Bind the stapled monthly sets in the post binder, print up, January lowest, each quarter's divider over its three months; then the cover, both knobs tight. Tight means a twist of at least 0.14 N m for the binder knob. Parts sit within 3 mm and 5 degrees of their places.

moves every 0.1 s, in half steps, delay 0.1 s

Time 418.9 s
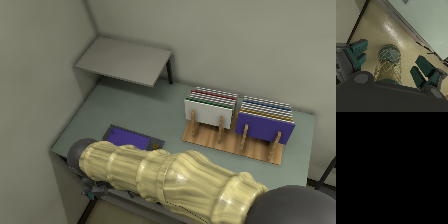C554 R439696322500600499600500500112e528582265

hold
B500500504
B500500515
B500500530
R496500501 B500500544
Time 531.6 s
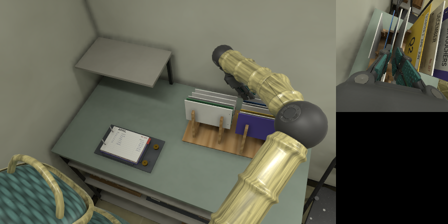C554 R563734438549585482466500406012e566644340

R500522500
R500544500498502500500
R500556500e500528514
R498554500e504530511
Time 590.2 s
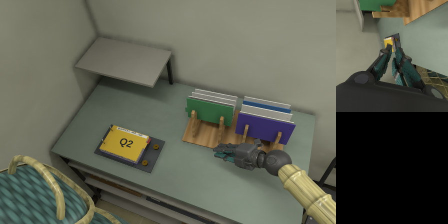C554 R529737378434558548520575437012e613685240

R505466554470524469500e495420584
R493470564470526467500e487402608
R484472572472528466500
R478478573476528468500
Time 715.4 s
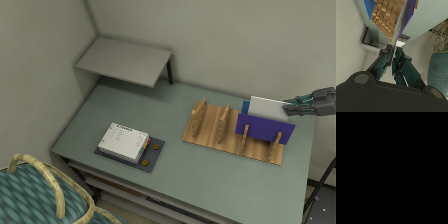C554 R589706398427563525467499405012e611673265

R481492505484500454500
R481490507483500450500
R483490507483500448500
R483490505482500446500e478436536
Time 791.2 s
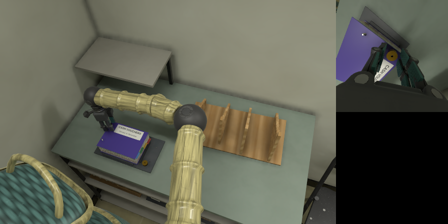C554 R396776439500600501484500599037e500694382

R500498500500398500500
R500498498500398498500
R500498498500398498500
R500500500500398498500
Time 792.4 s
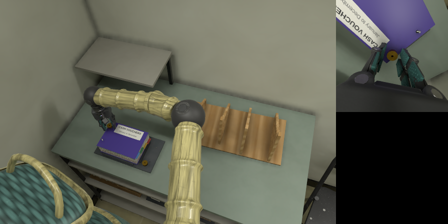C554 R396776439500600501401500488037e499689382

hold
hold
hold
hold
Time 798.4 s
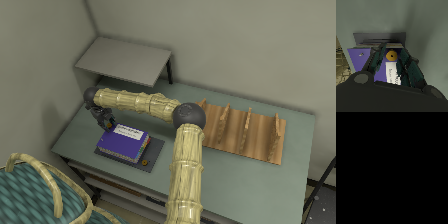C554 R396777438500600501540499592038e500694382

R500500500500398498500e502506502
R500498502500398498500e502508500
R500500500500398498500e500508500
R500500500500398498500e500508500
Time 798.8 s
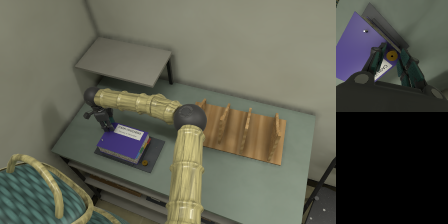C554 R396777439500600501473499596038e500695382

R500500500500398498500
R500500498500398500500
R500498498500398500500
R502498500500398498500
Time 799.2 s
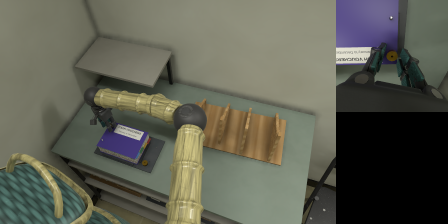C554 R396777439500600501413499549038e500693382

R500498500500398498500
R498500500500424498500
R500500500500466500500
hold
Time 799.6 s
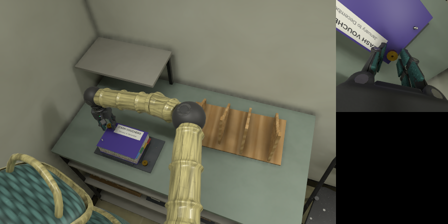C554 R396776439500600501400500497038e500691382

Re508542499
Re506542499
hold
R500500500500500500481
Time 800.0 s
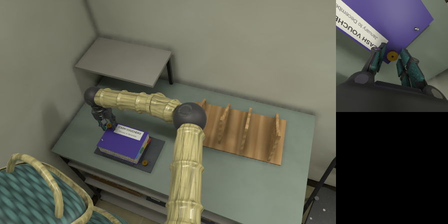C554 R396776439500600500400500498038e500693382

Re504534499
Re504534499
hold
Re502522500
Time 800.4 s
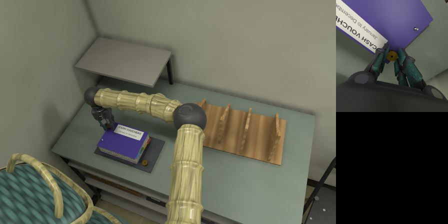C554 R396776439500600500400500497024e500694382

R500500500500528500494
R500500500500568500500e504518501
R500500500500592500500e502520500
R500500500500600502500
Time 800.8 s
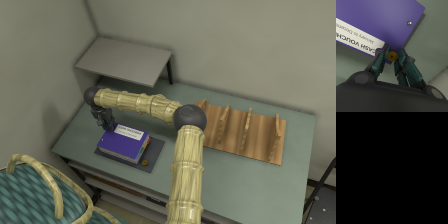C554 R396776439500600500412500548024e501696382

R500500500500584502500e500496500
R500500500500556502500
R500500500500538502500
R500500500500534500500e502504502
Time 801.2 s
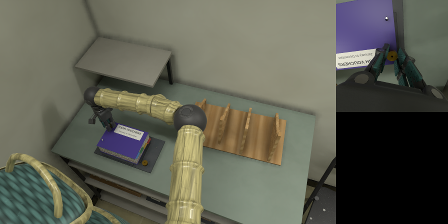C554 R396776439500600500440500580024e500695382

R500500500502532500500
R500500500500532500500
R500500500500552502500e502498500
R500500500502578502500e504500499
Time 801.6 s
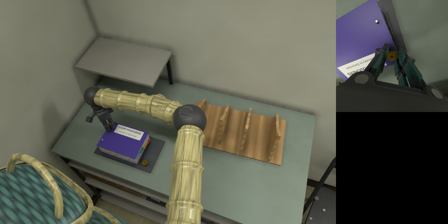C554 R396776439500600500464500593024e500695382

R500500500500594502500
R500502500500600502500e498492500
R500502500502600500500e500496500
R500502500500600500500e500498500
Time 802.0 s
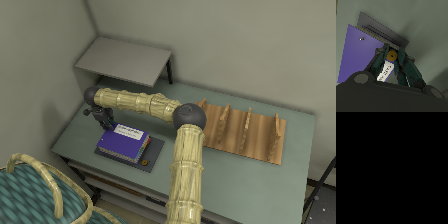C554 R396777439500600501536499593024e500694382

R500502500500602502500e500498500
R500502500502602502500
R500502500500600502500e498492500
R500500500500600502500e500496500
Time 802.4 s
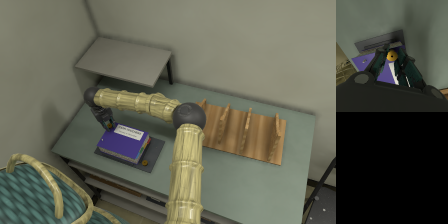C554 R396777439500600501595499533024e500692382

R500500500500600502500e500496500
R500500500500600502500e498494500
R500500500500600502500e498494500
R498500500500602502500e498498500
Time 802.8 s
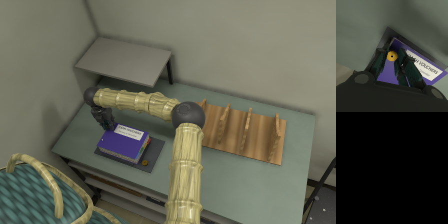C554 R396777439501600500591499458024e499691382

R498500500502602502500
R498500500502600502500e496492501
R498500500502600502500
R498500500503600504500e500490500
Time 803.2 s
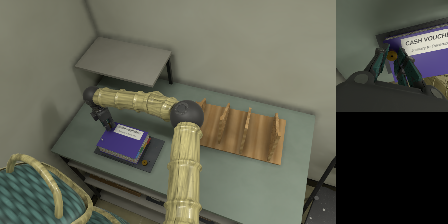C554 R396777439501600500545499410024e498689382

R498500500502574502500
R498500500500532502500
hold
hold
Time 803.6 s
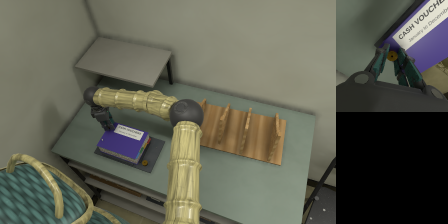C554 R396777439501600500512500401024e498688382

R498500500500500500514
hold
hold
hold
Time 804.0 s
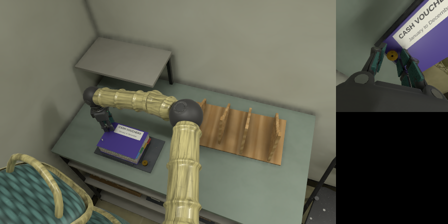C554 R396777439501600500512500401038e497688382

R502500500500490502500
R502500500500452500500e510510498
R500500500500416498500e506514499
R500500498500402498500e506512499
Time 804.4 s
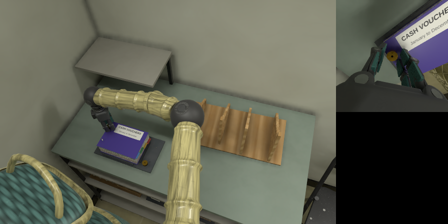C554 R396777439501600500545500411038e498690382

R500500500500400500500
R500500500500400500500e506506499
R500498500500400498500e504510499
R502500498500398498500e504508499
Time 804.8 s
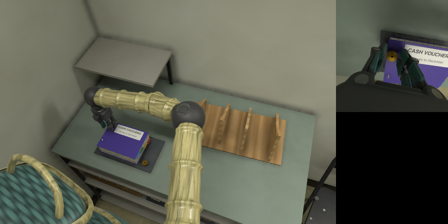C554 R396777439500600500594500467038e499691382

R500500500500398498500e502506500
R500500500500400498500e504512499
R500498500500400498500
R500504498500400498500e502508500
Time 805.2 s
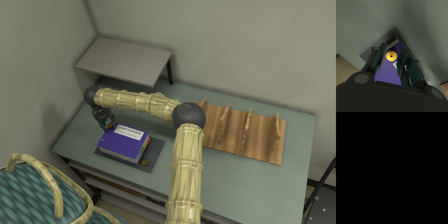C554 R396777439501600500591499542038e500693382

R500498500500400500500e504512501
R500500498500400500500e504510501
R500498500500398498500e498504500
R500500500500398498500e500504500
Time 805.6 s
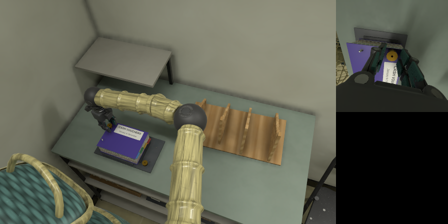C554 R396777439500600500526500596038e500694382

R500500500500400498500e500506500
R500500500500400498500
R500500500500400500500
R500498500500400500500
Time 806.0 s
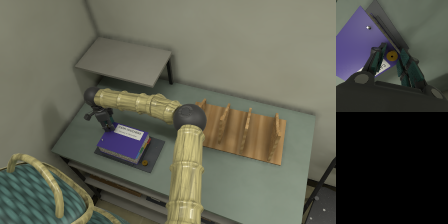C554 R396777439500600500461500592038e500694382

R500498498500400498500
R498498498500398498500e506524501
R498500500500398498500e506534499
R502502500500400498500e504518499
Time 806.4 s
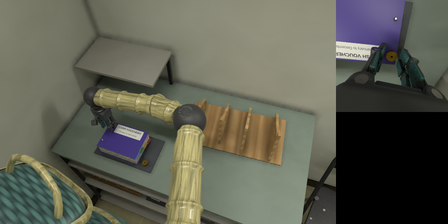C554 R396777439500600500404500530038e500696382

R500498500500400500500
R500498498500400500500
R500498500500400498500
R500500500500430498500
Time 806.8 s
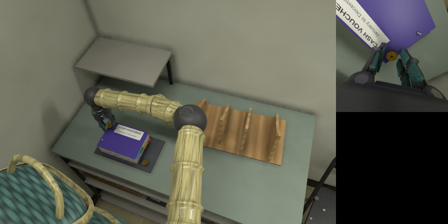C554 R396776438500600500409501458038e500694382

R500500500500472500500
R500500500500494500500
hold
R500500500500500500481
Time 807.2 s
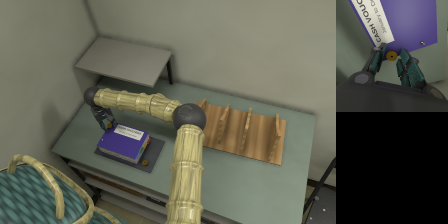C554 R396776439500600501412501452038e500694382

hold
hold
hold
R500500498500502500500
R500500498500532500500
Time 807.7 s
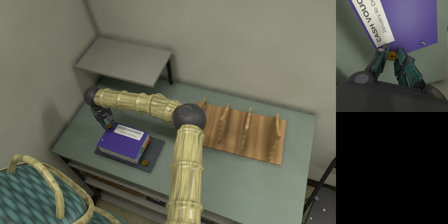C554 R396777439500600501412501452023e500694382

R500500498500572500500
R500500498500594502500
R500500500500600502500
R500500500500602502500
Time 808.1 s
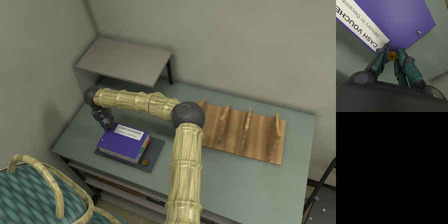C554 R396777439500600500401500515023e499689382

R500500500500602502500
R500500500500600502500
R500500500500600502500
R500500500500602502500e527582501
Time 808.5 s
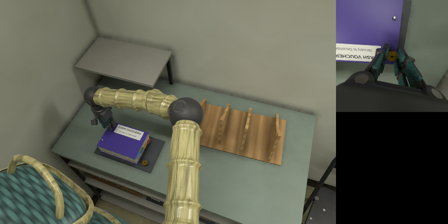C554 R396777439500600500439500579023e496683382

R500500500500602502500
R504500501500606502500
R502502500500604502500e504514501
R500502500500602500500e504516499
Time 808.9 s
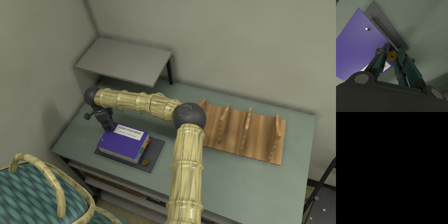C554 R396777439500600500502500600023e500694382

R500502500500600502500e502504500
R502502500500600502500e500500500
R502502500500602500500e500500500
R502502500500602500500
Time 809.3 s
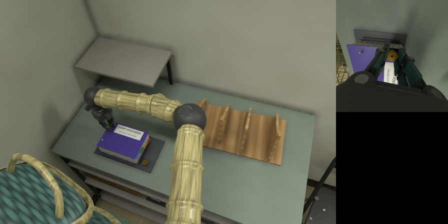C554 R396777439500600501578499563023e500694382

R502502500500600502500e500492500
R502502500500600502500e502498500
R502500500500602502500e502498500
R502500500500602500500
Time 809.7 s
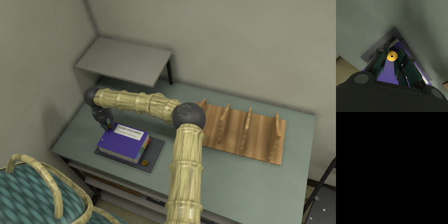C554 R396777439500600501600500501023e500692382

R502500500500600502500e500494500
R502500500500600502500
R500500500500474498500e498500502
hold
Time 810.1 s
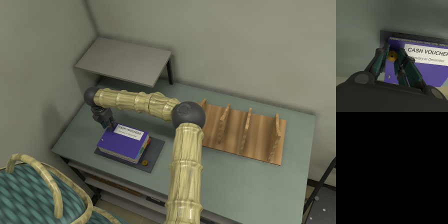C554 R396777439500600500585500447024e499691382

hold
hold
hold
R500500500500506500492
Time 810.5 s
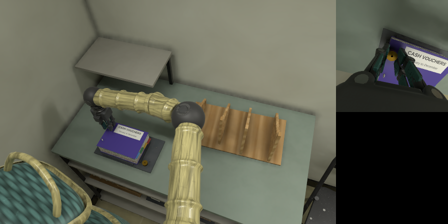C554 R396777439501600501593499464024e499691382

R500500500500516500504
R500500500500520502500
R500502500500520502500
R500502500500516500500
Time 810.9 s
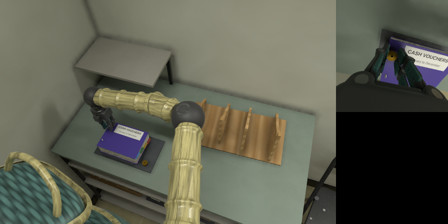C554 R396777439500600501588500453023e499690382

R500502500500510500500
R500502500500508500500e502504500
R500502500500508500500e504506501
R500502500500508500500e500504500
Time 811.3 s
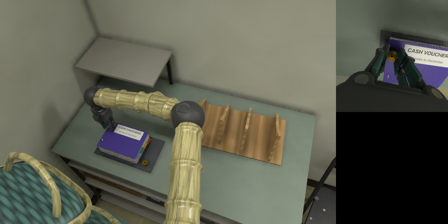C554 R396777439500600501586500448023e499691382

R500502500500508500500e500502500
R500502500500508500500e500502500
R500502500500508500500
R500502500500508500500
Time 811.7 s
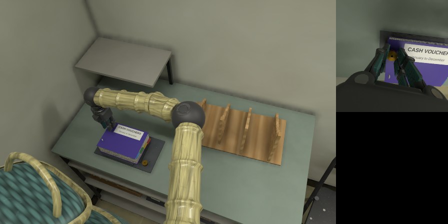C554 R396777439500600501583500444023e499691382

R500502500500508500500
R500502500500508500500
R500502500500508500500
R500502500500514500500
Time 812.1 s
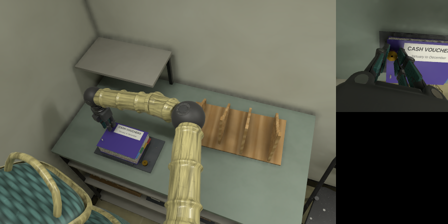C554 R396777439500600500580500440023e499690382

R500502500500518500500
R500500500500500500500
R500500500500492500500
hold
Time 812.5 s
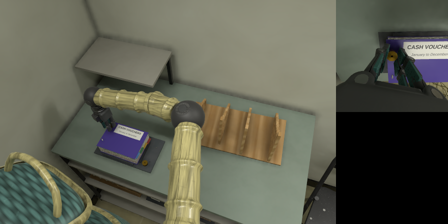C554 R396777439500600500578500437023e499690382

hold
hold
R500500500500498500515
hold
hold
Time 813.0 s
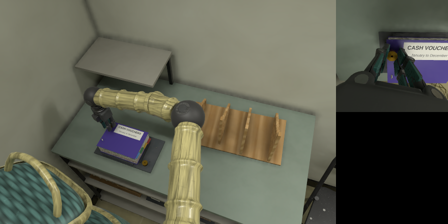C554 R396777439500600500578500438035e499690382

hold
hold
R502480498500498500500
R507452493500494500500e518478497
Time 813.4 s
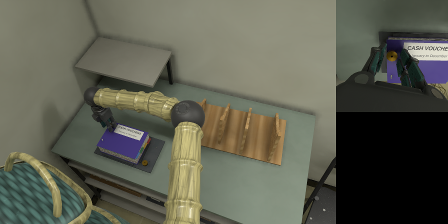C554 R397774438500600500579500439038e499689382

R531450470500466500500e546474494
R563472440500432500500e585476485
R584488422500412500500e608482477
R593496415498404498500e609492473
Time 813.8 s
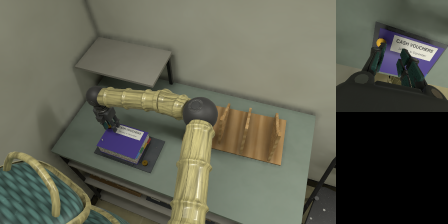C554 R411768425500600502599500486038e516683379

R593498415498402498500e610492466
R590502413498400498500e609490460
R592502413498400498500e602494458
R594502412498402498500e601494452
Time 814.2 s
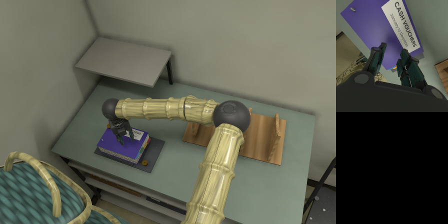C554 R431768406500600501582500558038e539681370

R589508415498406498500e596494448
R581516421498412498500e585502450
R557536445498438498500e553516468
R528564473498470498500e519536491
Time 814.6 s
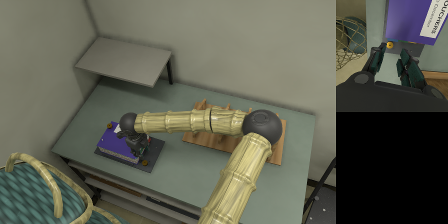C554 R445772393499600501542499591038e557682360

R506572491498490498500e497540505
R500560498e497538505
R500542500
R502528498
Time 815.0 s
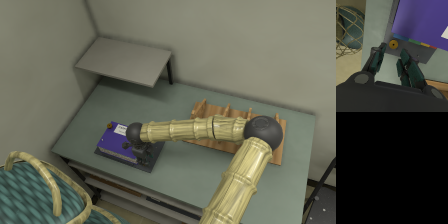C554 R446785391500600500538500592038e556690361

R500514502
R498506500
hold
hold
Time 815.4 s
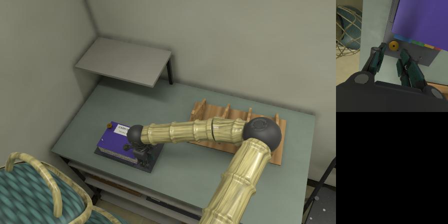C554 R446787392500600500538500592038e556691361

hold
hold
R496516501
R492530501
R490532502
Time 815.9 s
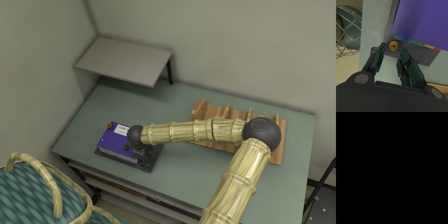C554 R445790392500600500538500592038e555692362

R492524503
R496514503
hold
Re506508497
